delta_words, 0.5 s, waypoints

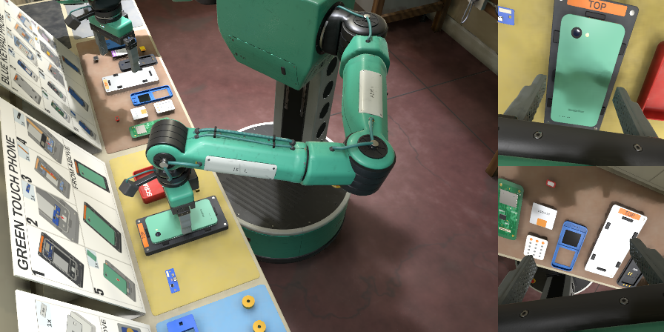R -331 734 1011, 0 100 0, -79 0 61, 110. L -142 823 588, 0 100 0, -38 1 92, 79. Base. Camera 1680, 0 75 66, 100 -1 0

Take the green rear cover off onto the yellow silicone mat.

R right 0 tipaway 0 L left 1 down 22 away 1 tipaway 1 B500500500
